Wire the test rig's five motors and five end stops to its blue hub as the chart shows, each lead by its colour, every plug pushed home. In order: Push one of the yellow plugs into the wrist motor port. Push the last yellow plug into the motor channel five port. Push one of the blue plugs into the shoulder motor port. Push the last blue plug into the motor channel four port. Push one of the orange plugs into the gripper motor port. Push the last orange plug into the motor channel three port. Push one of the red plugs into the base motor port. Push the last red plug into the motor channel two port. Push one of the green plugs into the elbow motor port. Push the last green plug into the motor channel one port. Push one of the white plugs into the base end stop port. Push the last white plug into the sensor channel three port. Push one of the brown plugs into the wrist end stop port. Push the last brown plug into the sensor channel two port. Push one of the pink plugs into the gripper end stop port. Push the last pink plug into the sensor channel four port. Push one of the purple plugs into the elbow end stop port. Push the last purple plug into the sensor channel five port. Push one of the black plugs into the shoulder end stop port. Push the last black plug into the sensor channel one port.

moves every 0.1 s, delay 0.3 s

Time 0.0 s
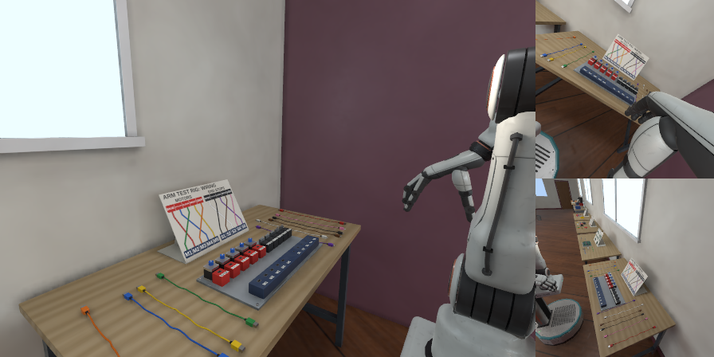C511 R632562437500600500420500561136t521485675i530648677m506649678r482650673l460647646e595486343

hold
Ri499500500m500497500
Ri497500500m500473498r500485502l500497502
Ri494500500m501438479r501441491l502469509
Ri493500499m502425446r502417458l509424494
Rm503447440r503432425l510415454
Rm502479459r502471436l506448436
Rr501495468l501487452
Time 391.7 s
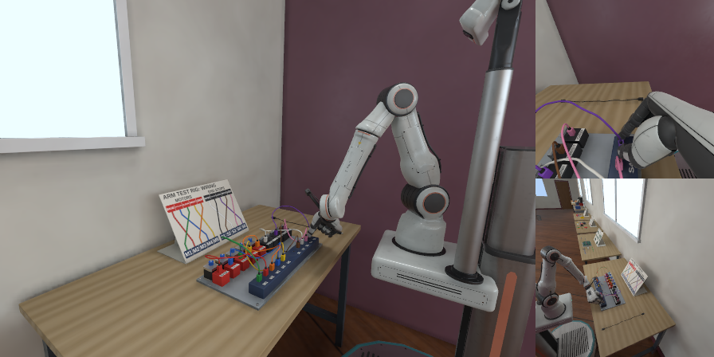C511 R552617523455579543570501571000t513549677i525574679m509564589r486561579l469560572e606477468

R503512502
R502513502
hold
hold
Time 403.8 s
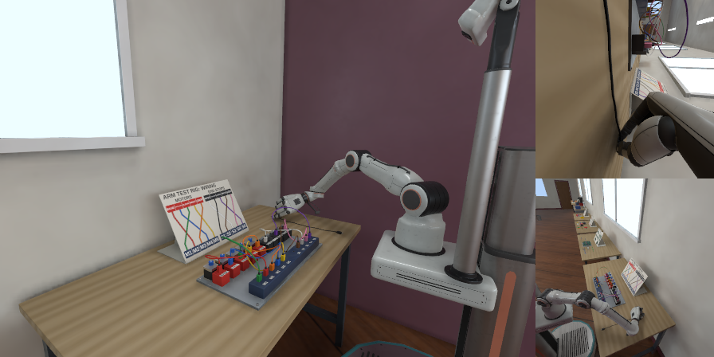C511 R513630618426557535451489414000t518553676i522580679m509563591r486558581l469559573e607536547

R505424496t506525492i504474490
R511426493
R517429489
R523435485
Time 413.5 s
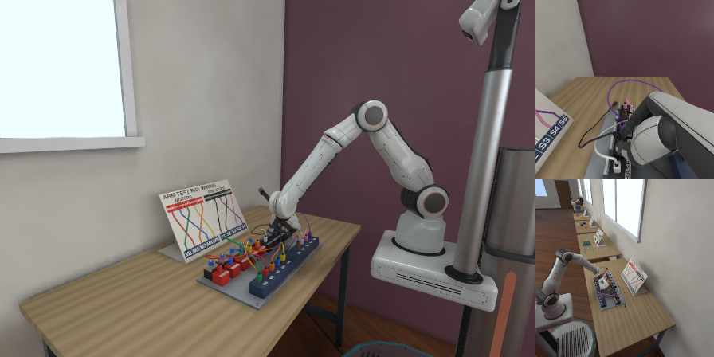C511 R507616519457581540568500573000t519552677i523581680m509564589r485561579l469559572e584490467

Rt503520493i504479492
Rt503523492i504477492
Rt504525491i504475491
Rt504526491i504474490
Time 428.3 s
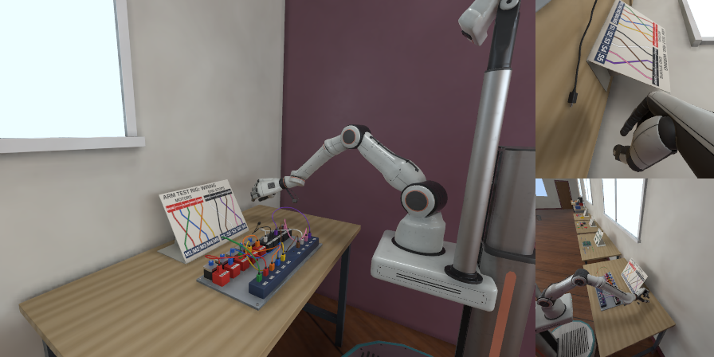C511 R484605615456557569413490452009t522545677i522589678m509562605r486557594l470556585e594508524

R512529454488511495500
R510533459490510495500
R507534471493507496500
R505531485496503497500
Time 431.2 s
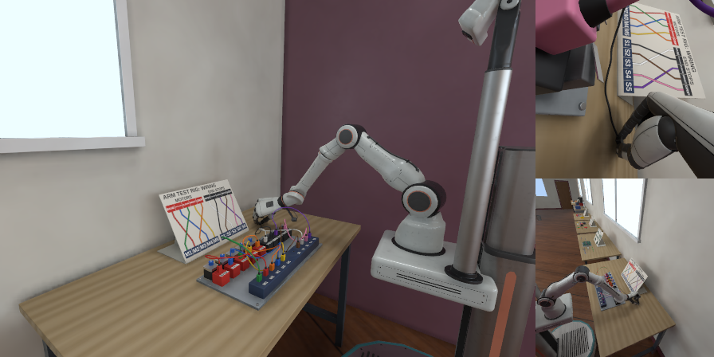C511 R489632592473574562405489472000t517550676i523578677m509563595r486558584l470558576e588508518

R496454509t506521493m500501497r499502498l500501498
R495447513
R492449519500499500500
R491459523
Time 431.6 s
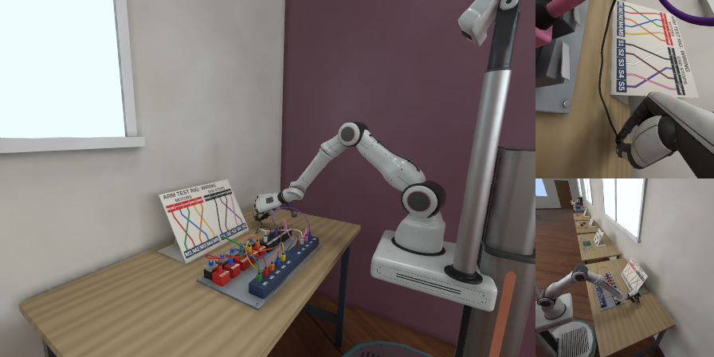C511 R489624594473574562405489472000t517550676i524578678m509563590r486559581l469559573e589505516

R494489517
R497518506500499500500r500501499
R499539499
R501544497t507519494i502484494r500501499
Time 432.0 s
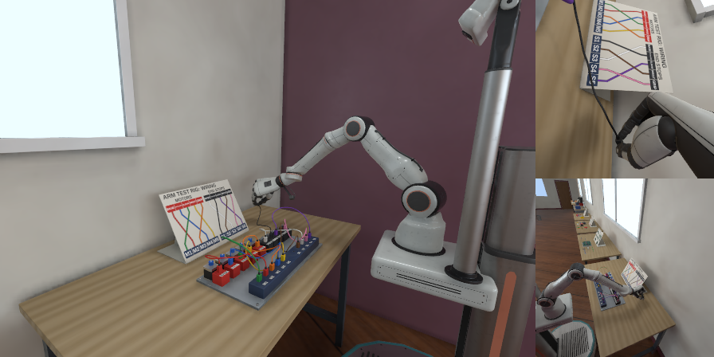C511 R486605602473574562405489471000t517550676i524578678m509564589r486560580l469559572e594500514

R502539496t506517495i501486495
R501528497t507519494i502484494
R501521498t506522493i502481493
R501517499t506515495i502487495
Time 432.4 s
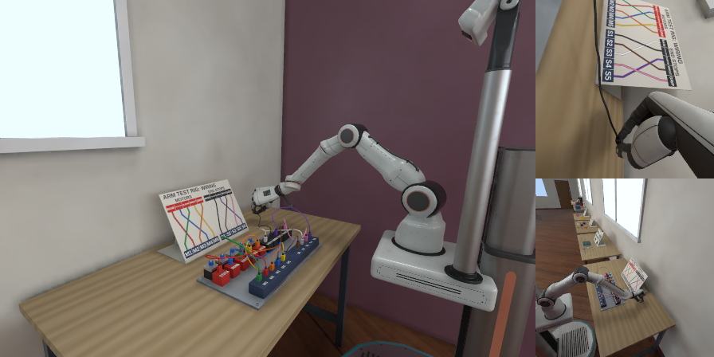C511 R485620602473574561405490470000t517550676i524578678m509564589r486561579l469559572e590507519

R501509499t505510498i501493498m500500499
R501502499
Rt505511497
Ri501492497
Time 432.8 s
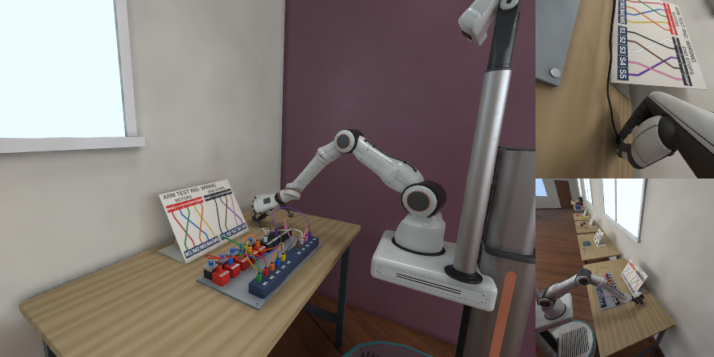C511 R485631602473574561405490470000t517550676i523578678m509564589r486561579l469559572e587513522

Rt503508498i501494498
R500500500t501503499i500498499
R500501500t500499500i500501500
Rt500499500i500501500
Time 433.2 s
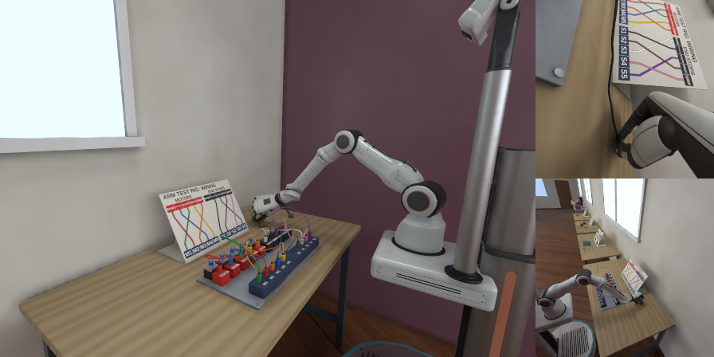C511 R485631602472574561405490470001t518550677i523579678m509564589r486561579l469559572e587513522

R501499499t500498500i500502500
Rt500498500i499502500
Rt501495500i499507500m500499503r500499502l500499502
Rt502497500
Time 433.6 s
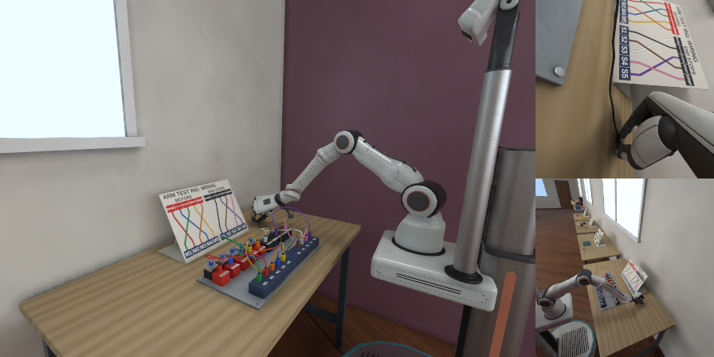C511 R485631602473574561405490470003t518548677i523581678m509564589r486561579l469559572e587514522

R501497500m500500507r500497509l501497507
R501485501t503500500m500497508r500498506l501498504
R501469503502500501500t502501500m500499510l501498508
R499453512506499503500m500500507r500500503
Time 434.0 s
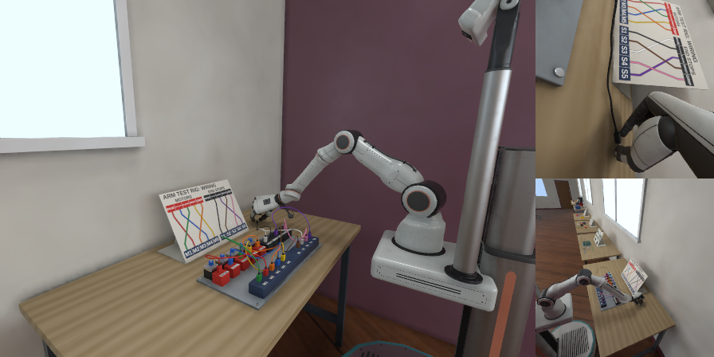C511 R485631602472574561405490470009t519544677i522587678m509563591r486560581l468558574e587514522

R499448520510498504500m500502505l501499505
R498456521510498504500m500500503r500500503
R499469515508498503500m499500503r500500503l501500502
R500484508r500500503
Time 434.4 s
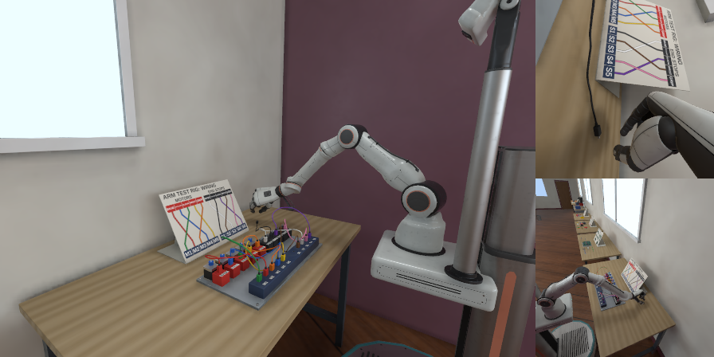C511 R485616606470569566406489468009t521545677i522588678m509562602r486558589l469555582e590508520

Rm500500501r500500503
hold
hold
R504514490500501500500
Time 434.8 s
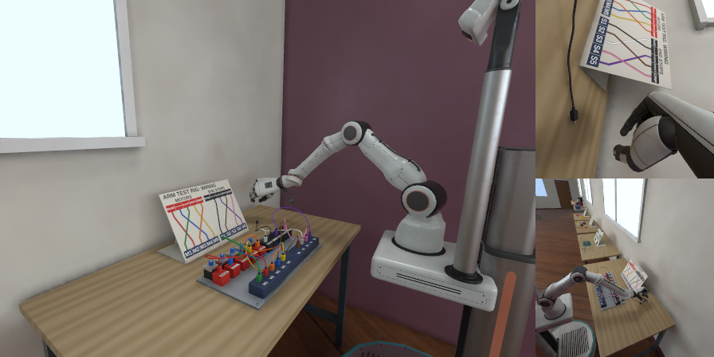C511 R484605612466562571407489465009t521545677i522588678m509562605r486558592l470555585e593504519

R506530481500502500500
R507543472500502499500
R506545471500502499500
R505542472
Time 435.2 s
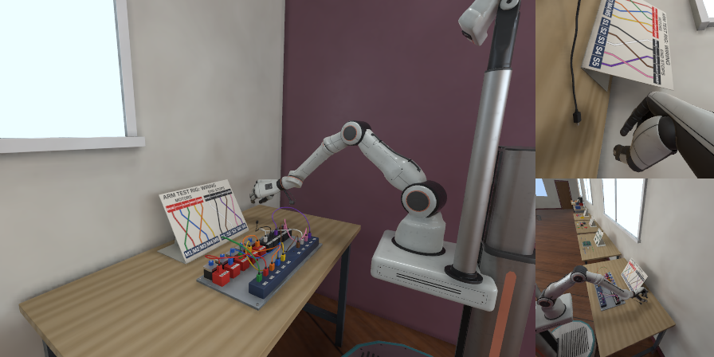C511 R485607610467562571407489466009t521545677i522588678m509562606r486558594l470555585e593504519

R503534479
R502525488
R501518496
R501508500
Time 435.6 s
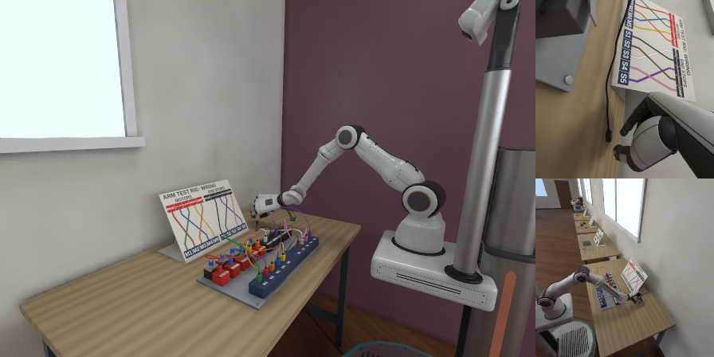C511 R487627598469562572406490468009t521545677i522588678m509562606r486558594l470555585e588509518

R502505499499500500500
Rt506499501
R501504500t507499501i499499500
Rt507502501i500497500
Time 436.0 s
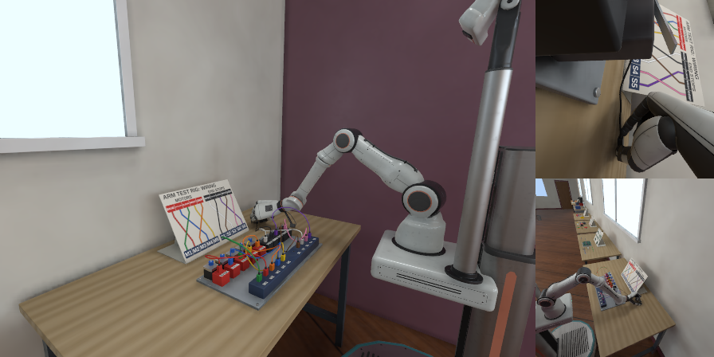C511 R487633596469562572406490468007t516546676i522588678m509562606r486558594l470555585e585512519

Rt505505501i500495500
Rt505506500i501494500
Rt505507500i501494500
Rt505508500i501493500
Rt505504500
Rt505507498i501491497m500500499r500500499l500500499
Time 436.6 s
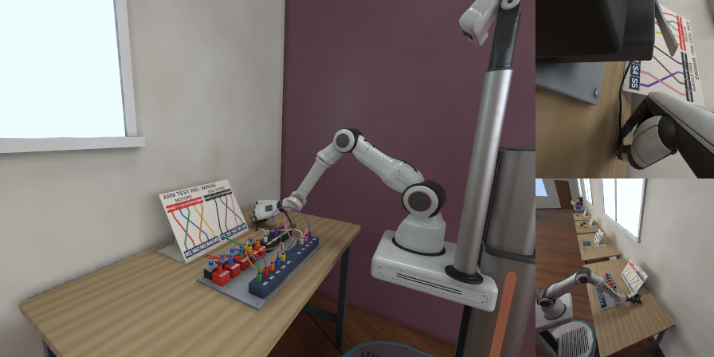C511 R487633596469562572406490468004t516548677i522585679m509562606r486558594l470555585e585512519

Rt506514495i503485494m500500495r500500496l500500496
Rt506519493i504480492l501500496
Rm500500495r500500496l501501496
Rt505517495m500500495r500500496l501501496
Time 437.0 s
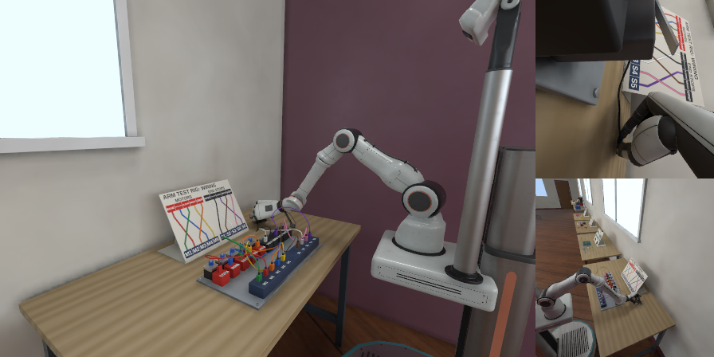C511 R486632596469562572406490468000t517551677i522583680m509562605r486558594l470555585e585512519

Rr500500496
Rm500500496r500501496l501501497
R504503500t505520494i504478492m500500496r500501496l500501497
R504496501t505522492i504475490m500500496r499501496l500501497
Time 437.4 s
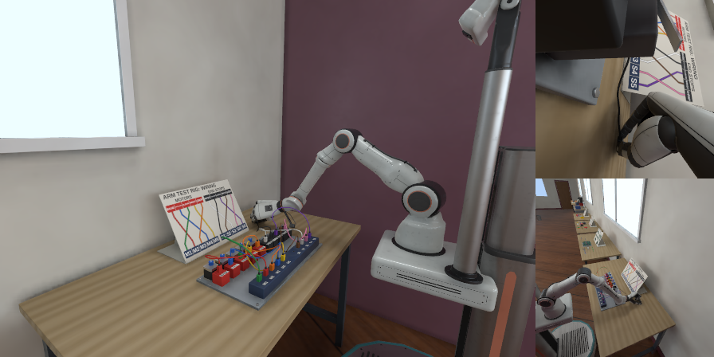C511 R486632596468561572406489468000t518553676i523582679m509562599r486557588l470556579e585513519

R505485502t505523492i504474490m500500496r499501496l500501497
R505468507m500501496
R506453510r500502498l500501498
R508442507
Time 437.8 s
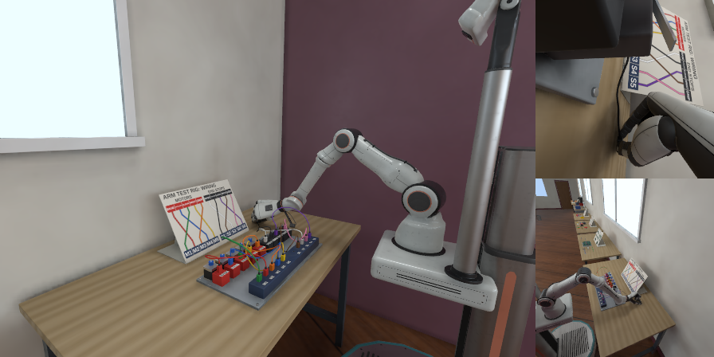C511 R486632596468562572406489468000t518554676i524582679m509562594r486558584l470557576e585512519

R508435501498501501500t507522493i502479492m500501499r500502499l500501499
R507437490493506506500t507524492i502477491
R506449479487510512500
R504461468481515518500t508525491
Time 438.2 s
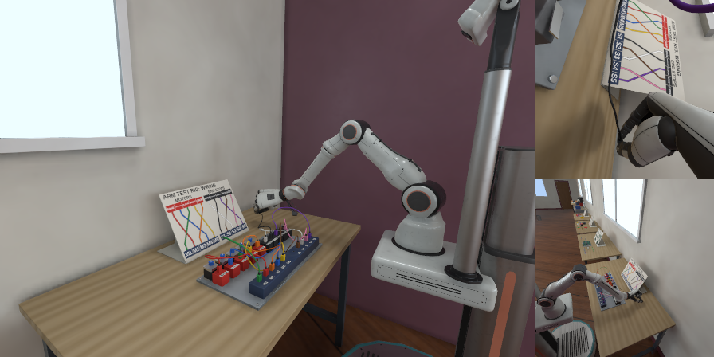C511 R489615599469562572406490468000t516553676i525579678m509563590r486560580l469559573e592502515

R503474462477518521500
R502481458477519522500
R503484458478519522500
R504486457478519521500
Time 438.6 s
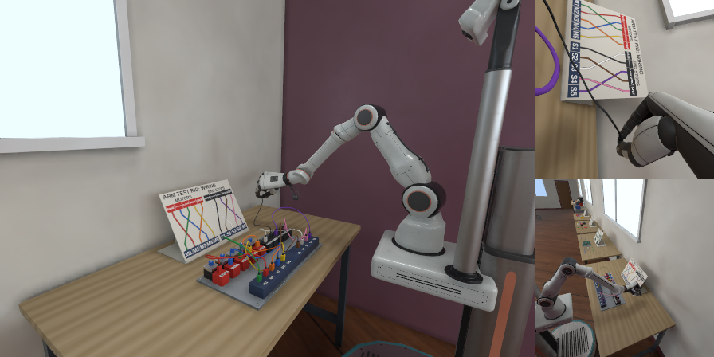C511 R491592590466568565406468485000t516552677i523579678m509564589r486561580l469559572e601488504

R505488455478520521500
R506490453479520520500
R509493453480520519500
R514495452481520518500
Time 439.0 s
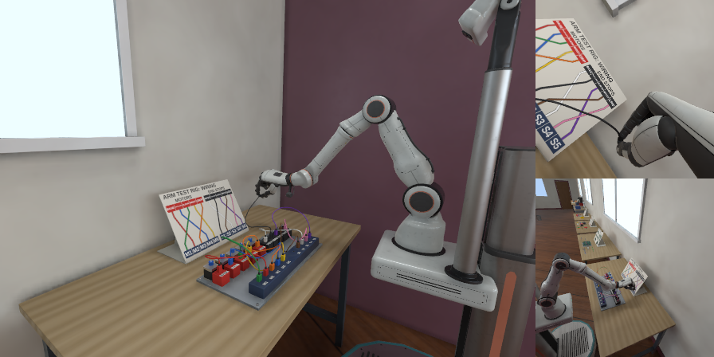C511 R491585572458575551424440525000t516552676i523579678m509564589r486561580l469559572e605482493

R517497452482520517500
R520498451482520516500
R523500451482519514500
R526501450483519513500
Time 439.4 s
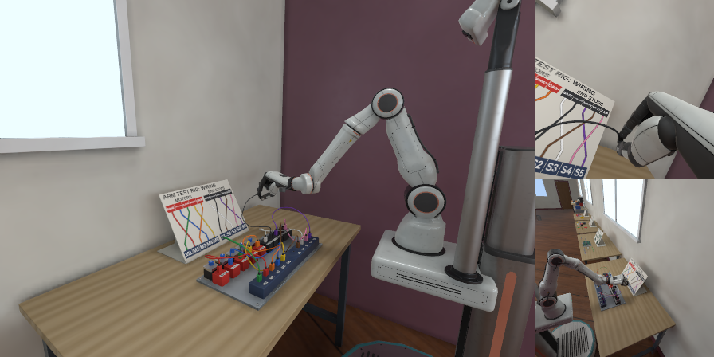C511 R494582551448574543457434562000t516552676i523579678m509564589r486561580l469559572e607478481

R529503451483520512500
R531506452483521511500
R535507452483521509500
R538508451483521507500
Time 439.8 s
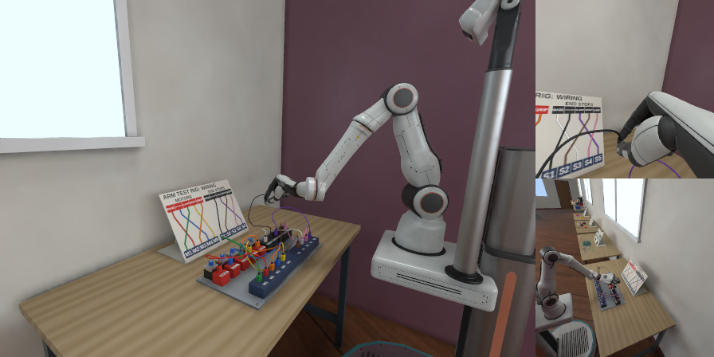C511 R501581532443571541490444582000t516552676i523579678m509564589r486561580l469559572e610476470

R541510451483522506500
R542512453482523504500
R541516455482523503500
R536522462484520501500
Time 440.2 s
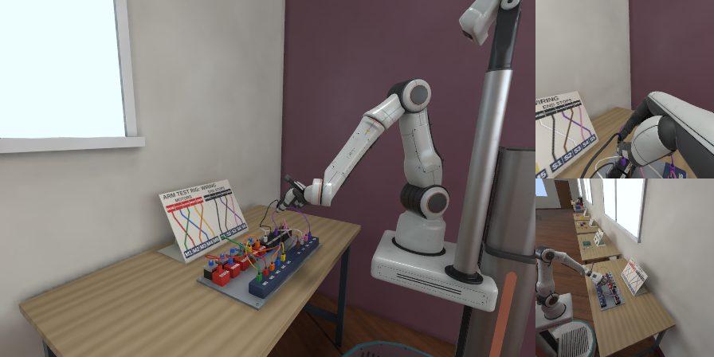C511 R517584507443570543530470590000t516552676i523579678m509564589r486561580l469559572e614475463

R529529471487516500500
R517534484492510499500
R509538492495506499500t509525491i504478491
R503540498498503499500
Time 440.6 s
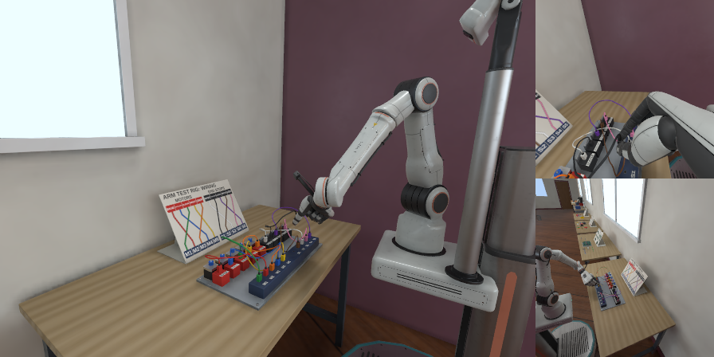C511 R533591487451576543560494580000t516552677i523579678m509564589r486561580l469559572e616475458

R497535503499502499500
R490523508499504499500
R485511511498506500500
R483504511499506500500
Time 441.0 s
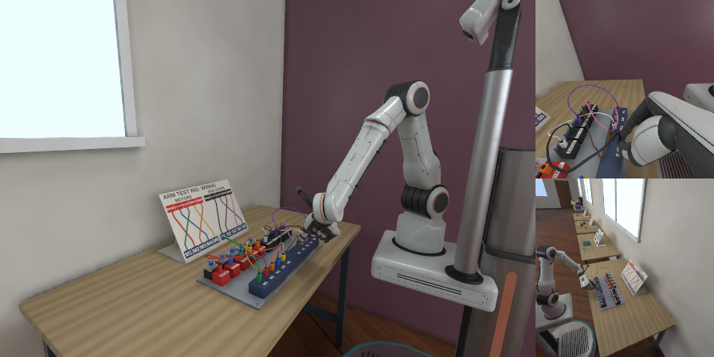C511 R538605482456579543568499573000t517552677i523579678m509564589r486561580l469559572e605479453

R486501509499505500500
R493500505t509524491i503480492r499501499
hold
hold
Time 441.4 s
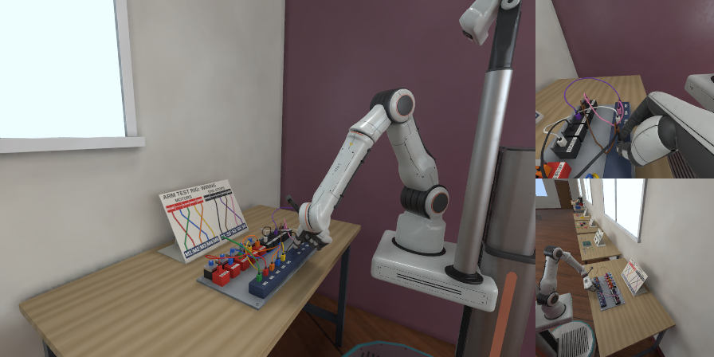C511 R533614486459579545573499568000t517552677i523579678m509564589r486561580l469559572e595484452

Rt507517495i502487496m500500499
Rt507513496i502491497
Ri501491497
R501500501i501490497
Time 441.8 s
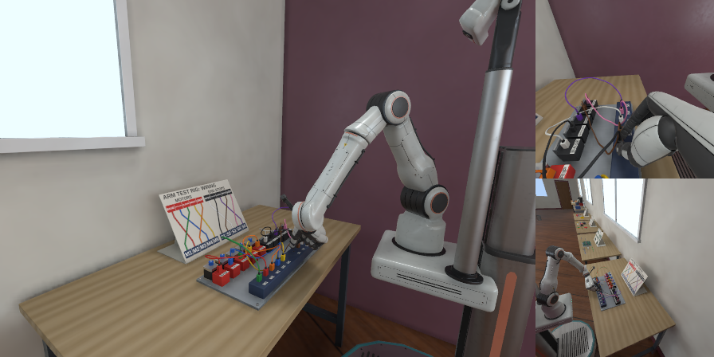C511 R531614488461580546576499565000t518552676i523579678m509564589r485561579l469560572e594485453

Rt502512497i502488496m500500501
hold
R501499501
hold
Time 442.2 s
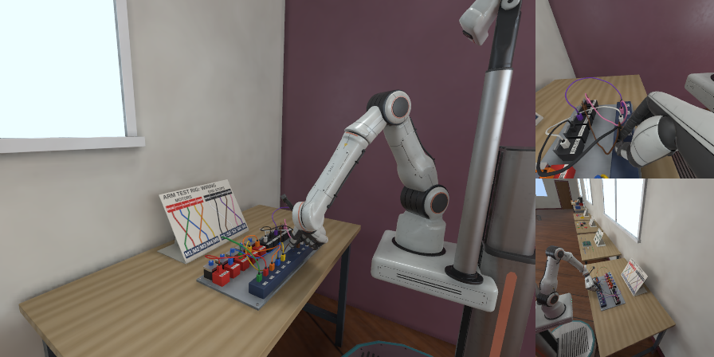C511 R531614488461580546575499566000t521552677i523581679m509564588r485561579l469560572e594485453

hold
hold
R502501500
R503502500
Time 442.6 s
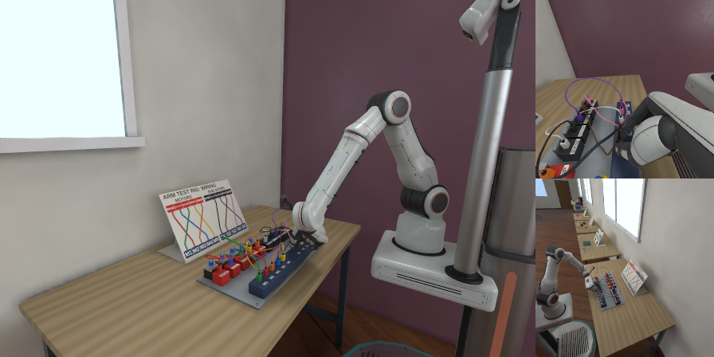C511 R531614488461580546575499566000t519551677i523580678m509564589r485561579l469560572e594485453

R503503501
R502503501
R501503501
R501502500
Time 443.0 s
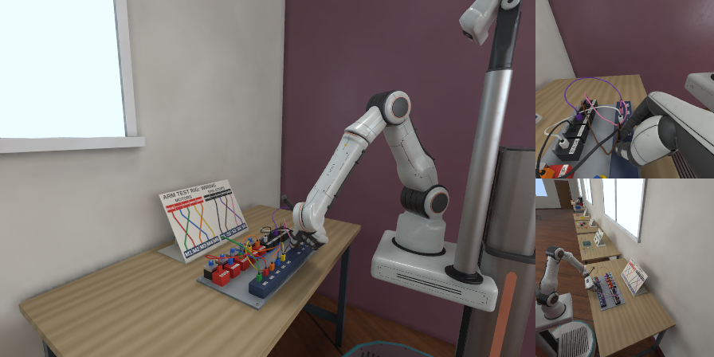C511 R531615488461580546575499566000t519551677i523580678m509564589r485561579l469560572e594485453

R501502500
R501502500
Rt503514496i501487496
R500501501t503516495i501485495
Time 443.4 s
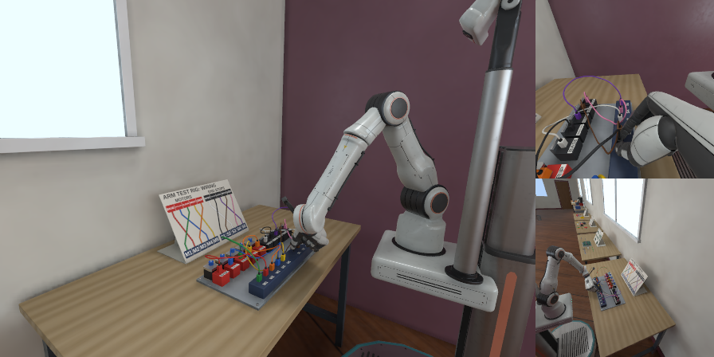C511 R531616488461580546575499566000t519551677i524580678m509564589r485561579l469560572e593486453

Rt503519494i502483494
Rt504521493i504480493
Rt504523492i504478492
Rt505529489i505473488
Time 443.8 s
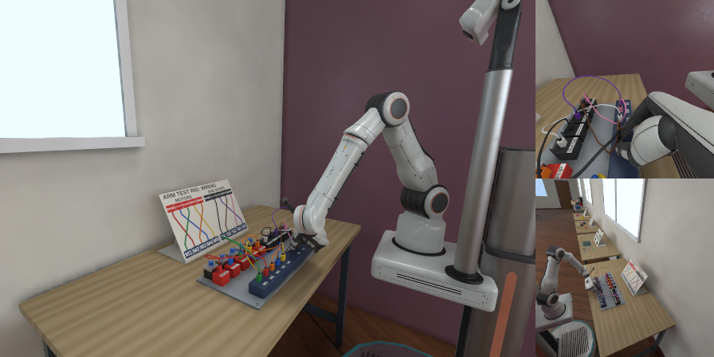C511 R531617488461580546575499566000t519551677i523580678m509564589r485561579l469560572e592486452

R500501501t505532488i504471487
R499501502t506531487i501470486
R500502503t508530488
R501504503t511530488
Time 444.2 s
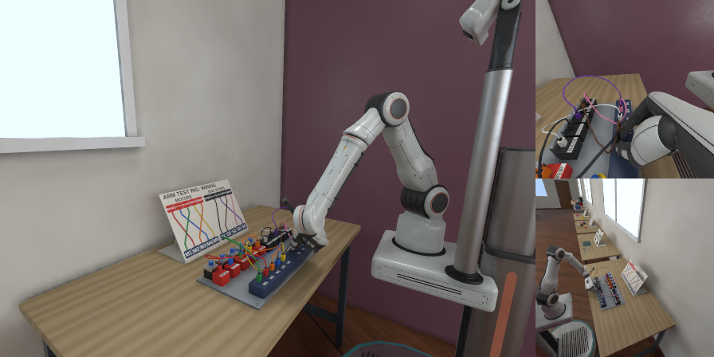C511 R531617488461580546575499566000t519552677i525579678m509564589r485561579l469560572e592486452

R502505502
R501506502t513532488i504471487
R501508502
R501509502
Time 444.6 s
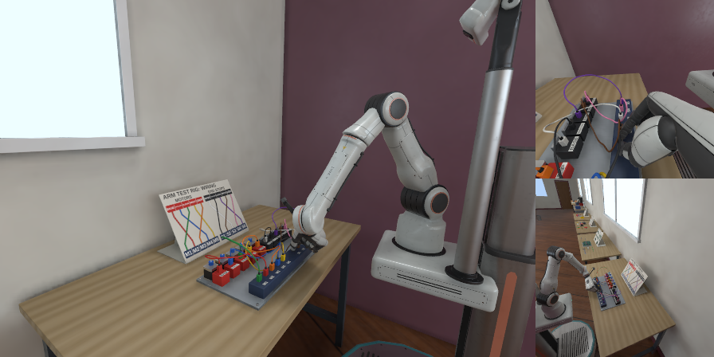C511 R531617488461580546575500566000t515553676i525578678m509564589r485561579l469560572e592486452

R500509502
R500507501
R500507501
Rt506532487
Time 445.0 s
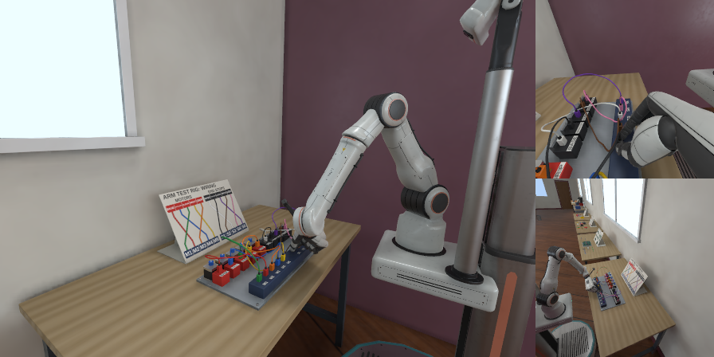C511 R531619488461580546575499566000t519552677i523578678m509564589r485561579l469560572e591487452

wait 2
R500504501t503517495i503485495
R500501501t501500500i500499500
R500499501t501499500i500501500
R500498501t500499500i499501500
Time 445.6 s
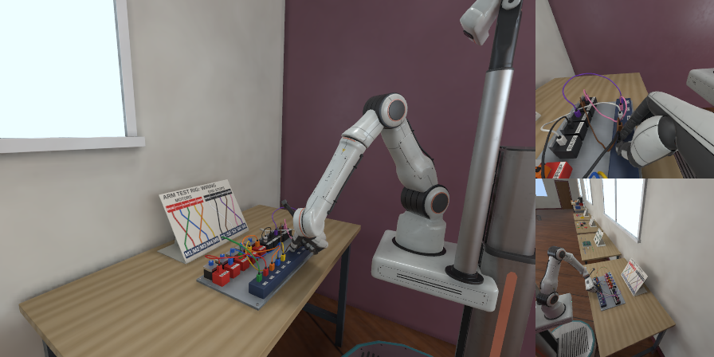C511 R531619488460579546575499566000t519552676i523579678m509564589r485561579l469560572e591487452

R500497501t501498500i500501499
R502495500t501498500i500502499
R509490496500497500500t501494499i499506499m500497504r500498505l501498504
R516484491500494500500t501496500i498507500m500499505l500498504
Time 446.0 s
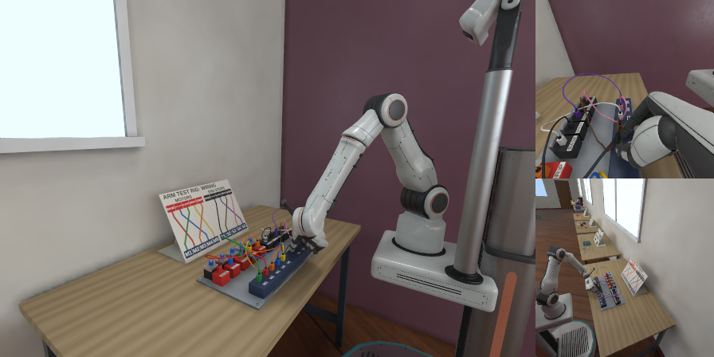C511 R531618488461580546575499566002t519550677i523581678m509564589r485561579l469560572e591487452

R520475489500493501500t502498500i499505501m499499510r500497509l501497508
R519467490500491500500r500499506l500499505
R513454495500489500500i500499500m500500504r500500505l501500504
R507444500500488500500m500500503r500500503l501500502
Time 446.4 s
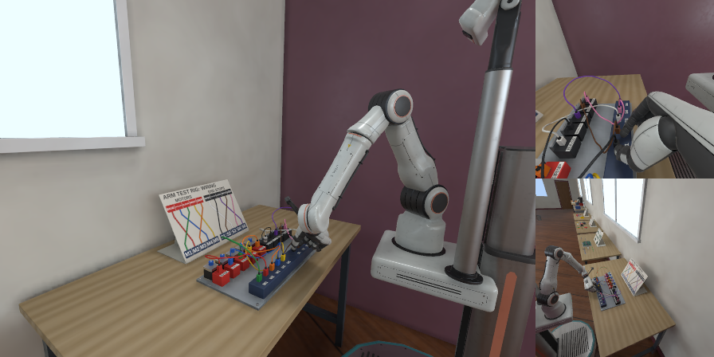C511 R534614486459580544572499569008t520545676i522587677m510562593r486559583l469558575e597483452

R503440503500488499500m500500503r500500503l501500502
R500444505501489499500l500500502
R498455505501492500500m500500503r500499502l500500502
R499470504501495500500m500500503
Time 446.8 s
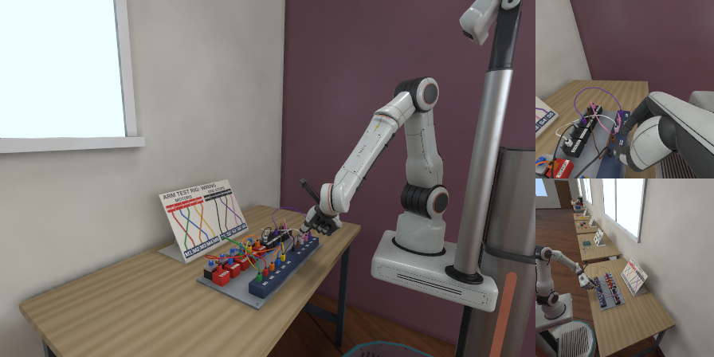C511 R539599482452579538562500578009t521545677i522589678m509562600r486559590l469557581e620474459

R499485503r500499502l501499501
R499494502l501499501
hold
hold
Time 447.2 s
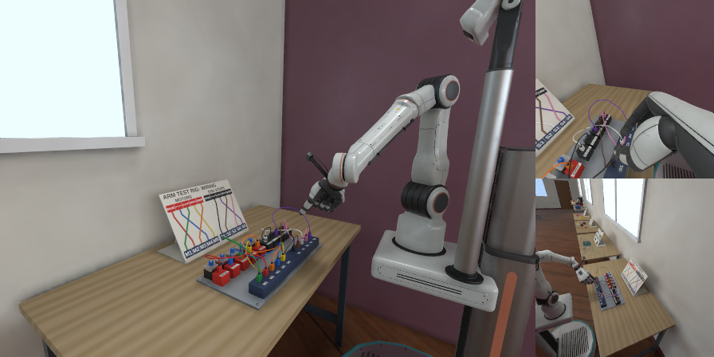C511 R539577483448580530549500587008t521545677i522588678m509562603r486558593l469556584e639471467

R501500501500500501500
hold
hold
hold
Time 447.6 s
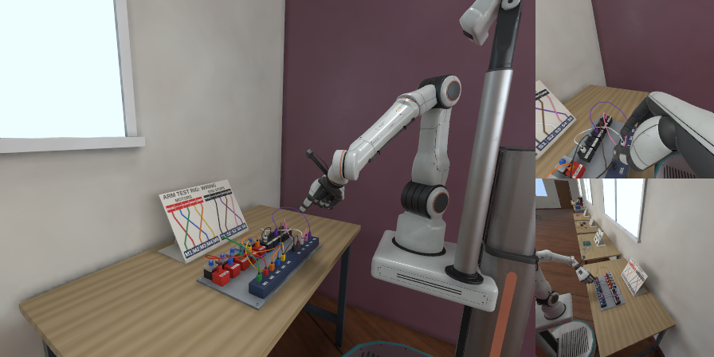C511 R538575484448580530549499587008t521545677i522588678m509562605r486557594l470555585e639471467

hold
hold
hold
hold
